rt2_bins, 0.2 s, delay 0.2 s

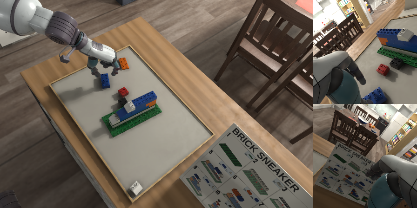R 670 -452 366, 0 0 -100, 100 0 0, 119, tips 21 -14 152, 30 130 154, 6 130 155. L 750 236 68, 3 -3 -100, -91 40 -4, 25, tips 21 -26 153, 22 -89 154, 9 -54 93. Base. Camera 505 -319 848, 37 36 -85, 82 -56 12

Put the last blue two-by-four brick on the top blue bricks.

0 128 128 128 128 128 128 0 128 128 128 128 128 128 128 128 128 128 128 128 127 128 129 202 128 128 128 128 128 128 128 128 128 128 128 128
